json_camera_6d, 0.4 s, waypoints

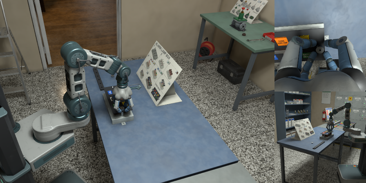R -87 95 1436, -3 80 60, -51 50 -70, 37, tips 0 -28 157, 28 0 157, 0 27 157, -29 0 157. Base. Camera 1045, 3 -80 -60
{"arm": {"position": [-0.087, 0.095, 1.436], "rotation": [0.857, 0.334, -0.392, -0.514, 0.502, -0.695], "gripper": 0.037, "thumb": [0.000, -0.028, 0.157], "index": [0.028, 0.000, 0.157], "middle": [0.000, 0.027, 0.157], "ring": [-0.029, 0.000, 0.157]}, "base": [0.000, 0.000, 0.000]}

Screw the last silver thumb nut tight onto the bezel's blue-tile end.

{"arm": {"position": [-0.090, 0.068, 1.436], "rotation": [0.873, 0.318, -0.370, -0.487, 0.512, -0.708], "gripper": 0.085, "thumb": [0.000, -0.051, 0.157], "index": [0.050, 0.000, 0.157], "middle": [0.000, 0.052, 0.157], "ring": [-0.050, 0.000, 0.157]}, "base": [0.000, 0.000, 0.000]}
